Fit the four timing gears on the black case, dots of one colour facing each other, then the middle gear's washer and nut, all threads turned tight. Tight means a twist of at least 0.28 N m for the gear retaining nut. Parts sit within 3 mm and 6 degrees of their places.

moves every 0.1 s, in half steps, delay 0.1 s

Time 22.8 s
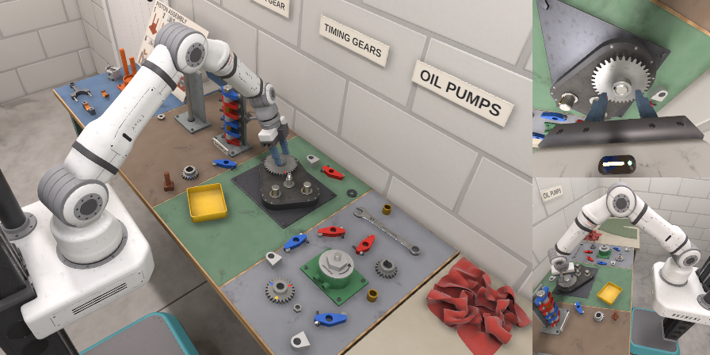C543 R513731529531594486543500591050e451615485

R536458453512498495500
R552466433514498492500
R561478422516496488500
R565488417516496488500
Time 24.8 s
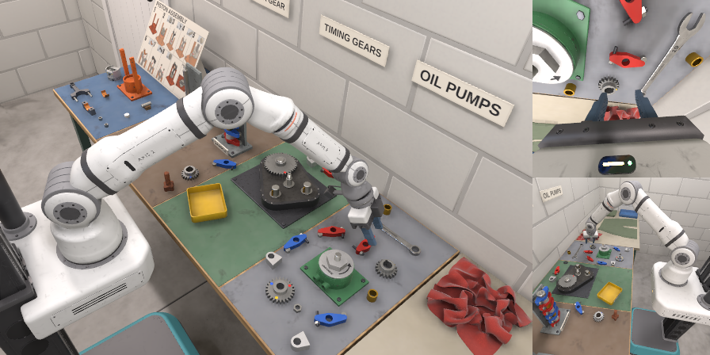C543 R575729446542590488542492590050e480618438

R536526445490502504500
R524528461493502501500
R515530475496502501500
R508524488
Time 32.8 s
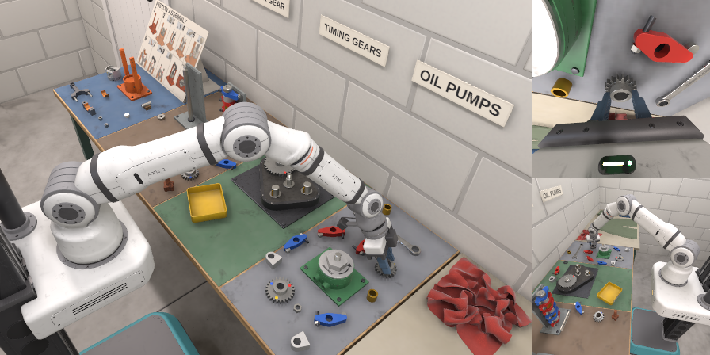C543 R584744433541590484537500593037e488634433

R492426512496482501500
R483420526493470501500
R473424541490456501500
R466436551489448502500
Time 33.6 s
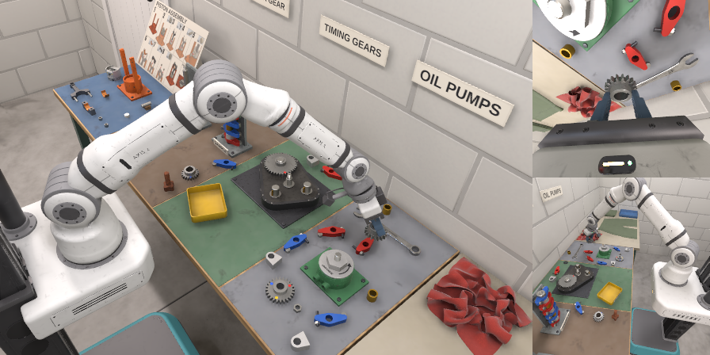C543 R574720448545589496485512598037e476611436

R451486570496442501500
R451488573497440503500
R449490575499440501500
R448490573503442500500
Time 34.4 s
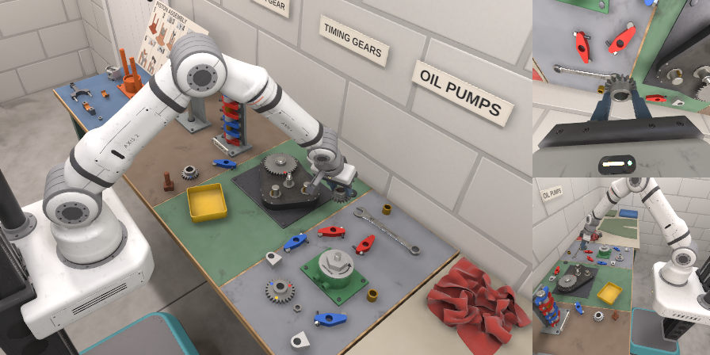C543 R552716478533590529416514553037e466601442

R444502569504442507500
R447506563504444510500
R453512555502450511500
R462516547501454510500
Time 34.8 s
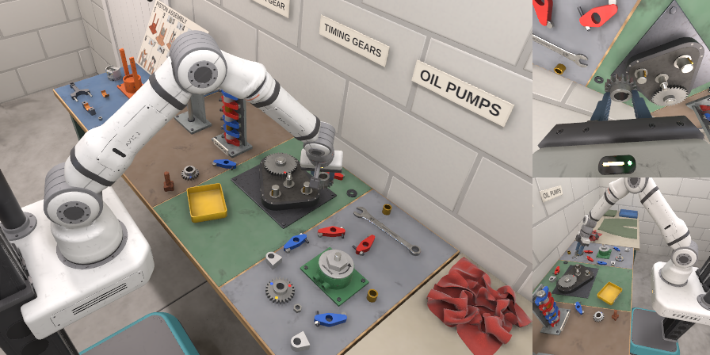C543 R540716493514590542401509514037e466603445

R466520537501462510500
R472524529500468508500
R479530519501476507500
R488532514501484504500
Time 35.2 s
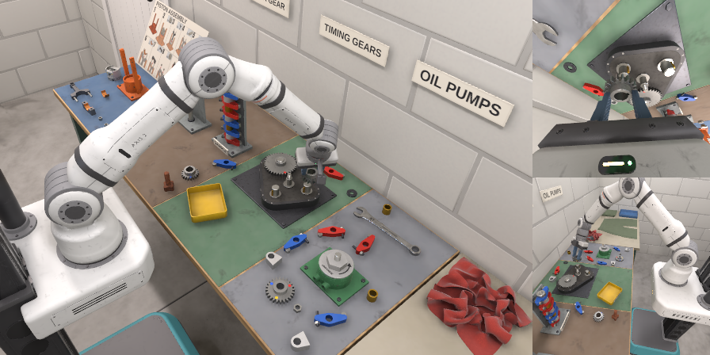C543 R533721501495590543401502485037e470608450

R493526507500492503500
R497516503
R499506499
hold
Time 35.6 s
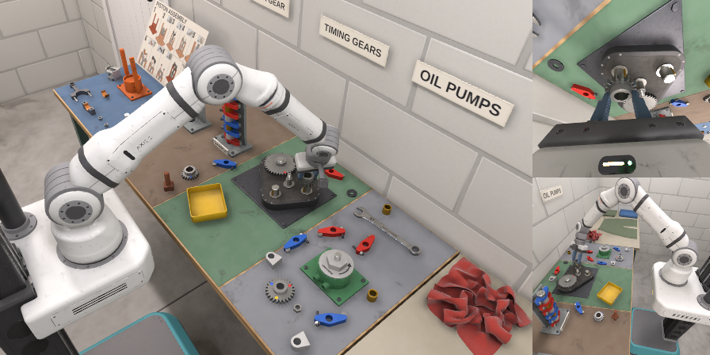C543 R531727503490590543403500477037e472613452

hold
hold
R500500500
R501504499
R501508499
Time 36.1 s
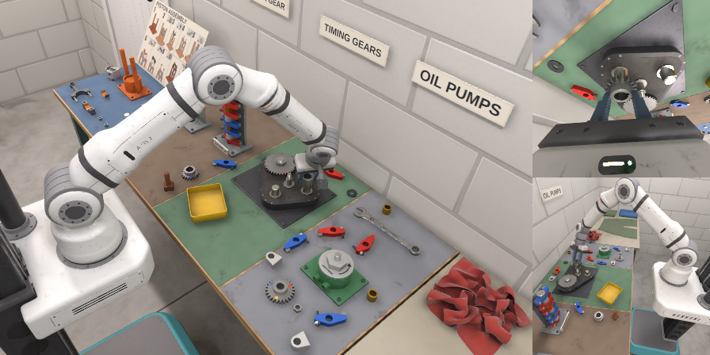C543 R531727503490590543403500477037e473613452

R500508500
R500510500
R500510500
R500510500
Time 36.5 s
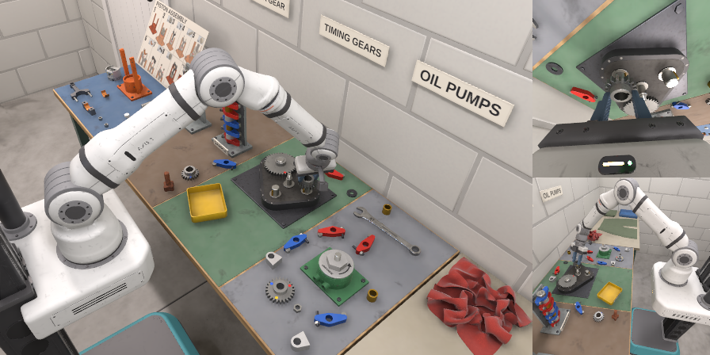C543 R532730503490590543403500477037e473614452

R500508500
R500508500
R499508499
R499510499
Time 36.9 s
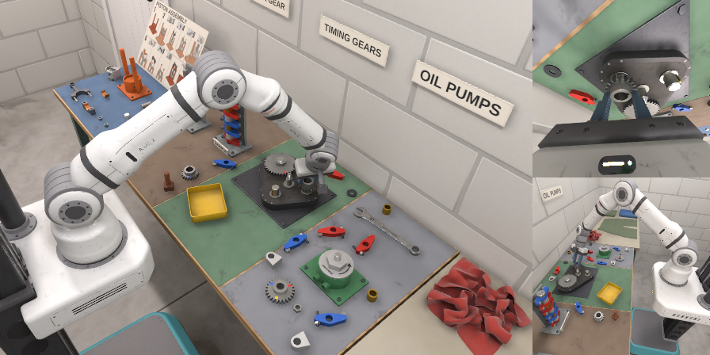C543 R532732503490590543403500477037e474616452

R500510500
R500510500
R500510500
R500510500
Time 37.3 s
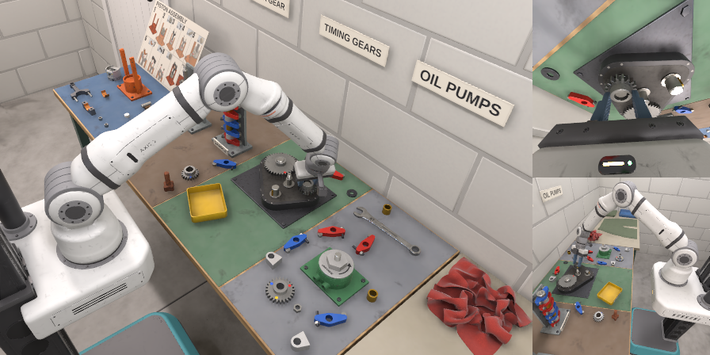C543 R532734503490590543403500477037e475617453

R500508500
R500504500
R500502500
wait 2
R500500500500500500513
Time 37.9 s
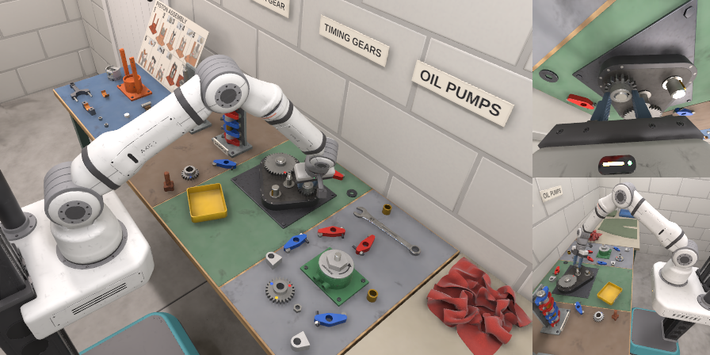C543 R532736503490590543403500477037e476619453

hold
hold
hold
hold
hold
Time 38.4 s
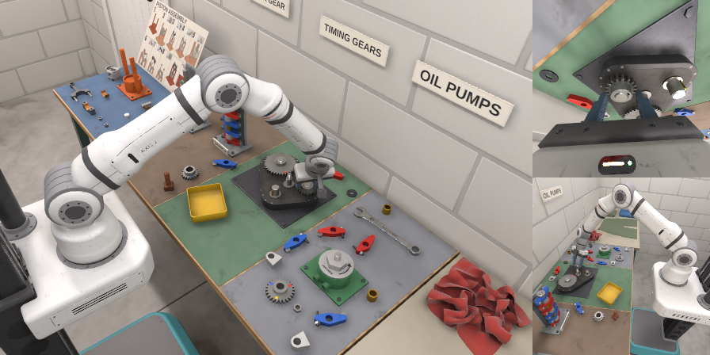C543 R532736503490590543403500477050e476619453

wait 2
R500490500
R499480501
R496462501500502500500
R488450505499508499500
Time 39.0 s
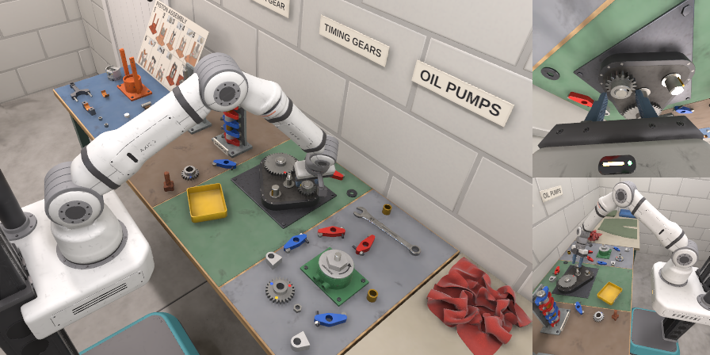C543 R531733503490590543403500478050e475617453

R470446514497520497500
R447448525496532496500
R422456534497546497500
R405464542499554499500
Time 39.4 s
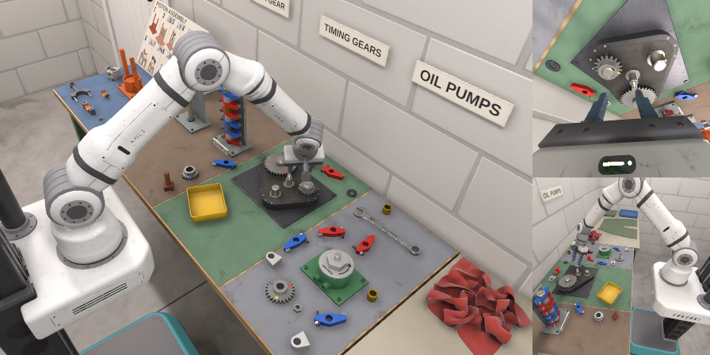C543 R523722507500591542400502495050e466606453

R395474546499558501500
R391480547497558506500
R396486544497554511500
R404488540498548515500
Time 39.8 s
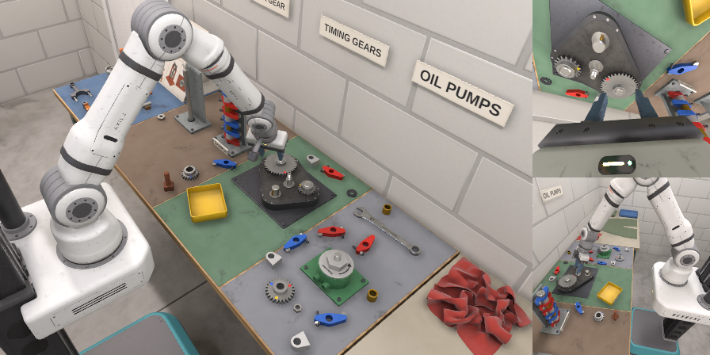C543 R501717516515591537407500537050e448592458

R407494535497548517500
R404500532495548518500
R398508529495550521500
R393518526496554523500
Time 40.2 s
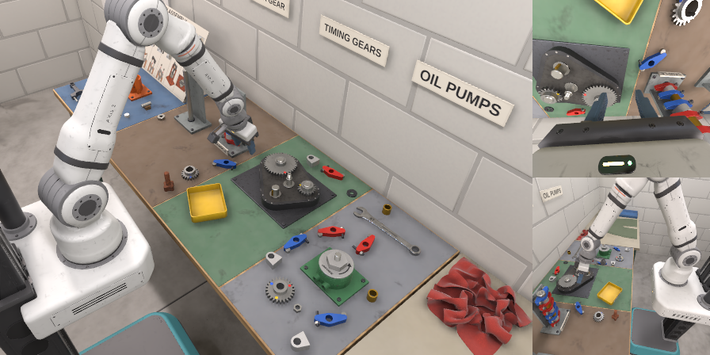C543 R480716524516594529425492566050e435587464

R386528521494556522500
R385536517491554522500
R391542512488552522500
R403544508484546521500
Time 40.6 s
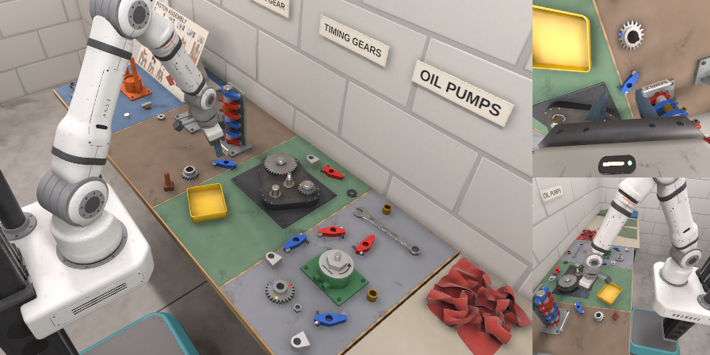C543 R456723527510598518458487590050e426588471

R416544504484540518500
R432544503483534514500
R449542501485528511500
R465540500490518507500
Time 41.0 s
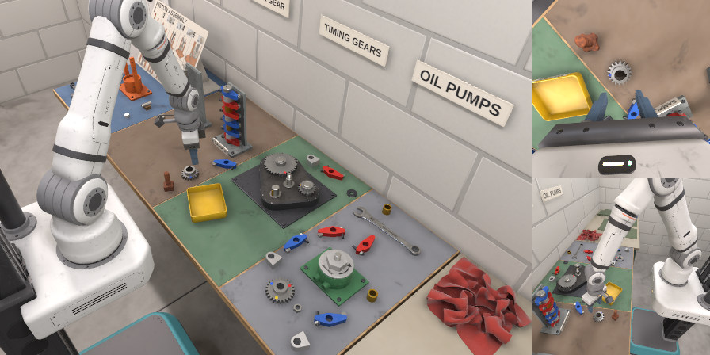C543 R440732528502600504486496599050e421593481

R479534501494510503500
R489524500497506503500
R497514500
R500506500500500500500
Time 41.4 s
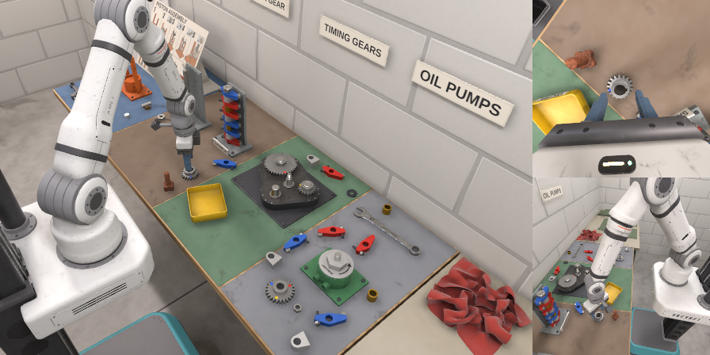C543 R436739528500600500493500600050e421598487

hold
hold
hold
R500504497
R499510496
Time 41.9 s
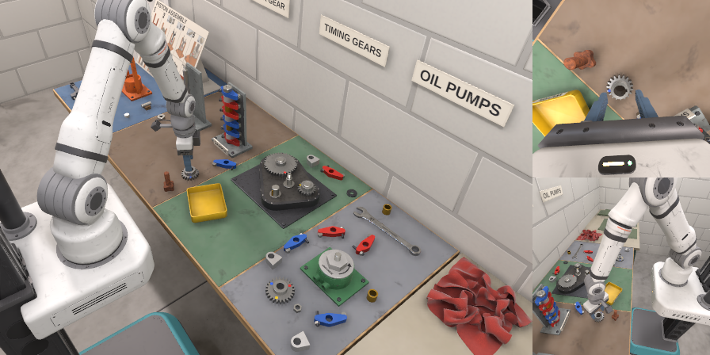C543 R436739528500600500493500600050e421598488

R499520496
R500526497
R499526499
R499522499
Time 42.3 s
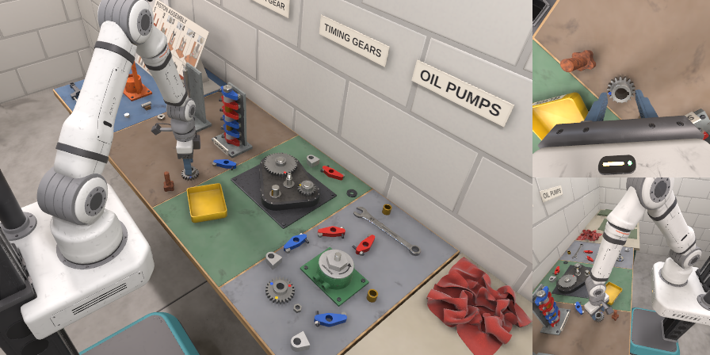C543 R436743527500600500493500600050e422601490

R499514499
R500508500
hold
R500502500
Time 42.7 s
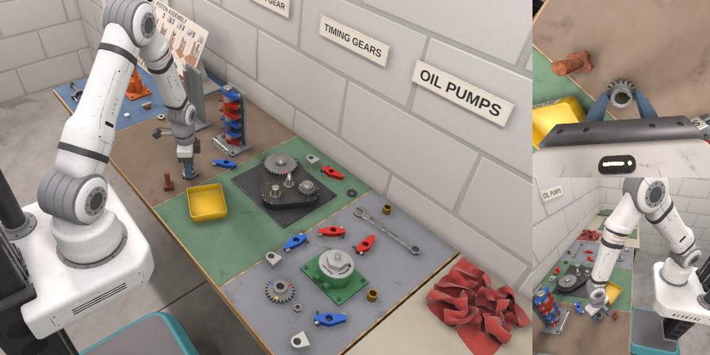C543 R435747527500600500493500600050e423603492

R500500500500500500478
hold
hold
hold
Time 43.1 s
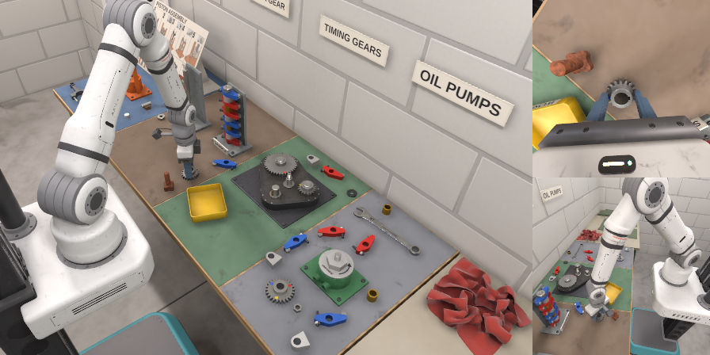C543 R435747527500600500493500600043e423603492

hold
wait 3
R500490500
R500480500
R503460500503498500500
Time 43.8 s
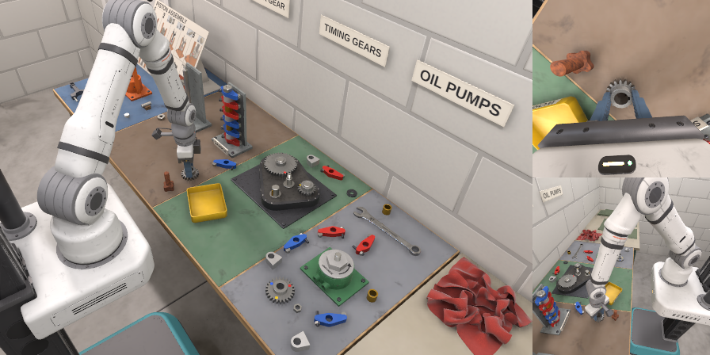C543 R435746527500600500493500600037e423603492

R508442500504494499500
R521426502512482495500
R535418506519468488500
R551416505522456482500
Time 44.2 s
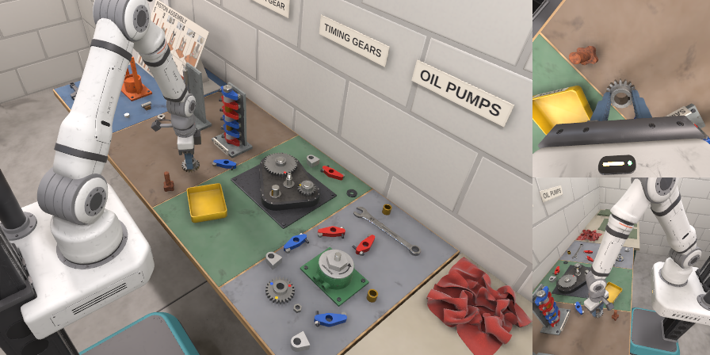C543 R438735528501600504487496599037e421595484

R561418504521450478500
R569424501515448478500
R575432496509446475500
R578442490504444475500
